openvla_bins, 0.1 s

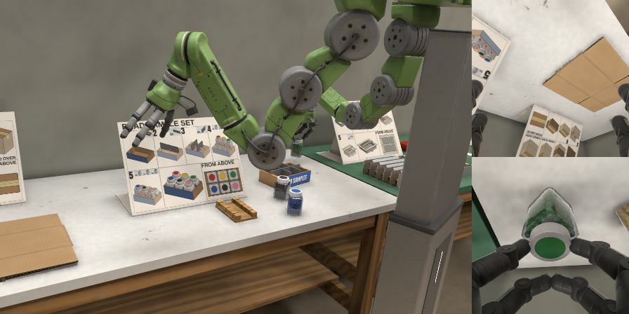R 273 -95 1915, -24 76 60, -88 9 -47, 36, tips 19 -26 146, 18 26 146, -18 7 140, -18 -6 140. L -236 -61 1107, -52 80 32, -28 20 -94, 126, tips 18 74 147, 18 -74 147, -18 -74 147, -18 74 147. Base. Camera 594, 7 -95 -30

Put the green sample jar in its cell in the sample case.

126 119 115 126 132 129 43 128 128 128 128 128 128 128 128 128 128 128 128 128 128 128 128 128 128 255 128 128 128 128 128 128 128 128 128 128 128 128 128 128 128
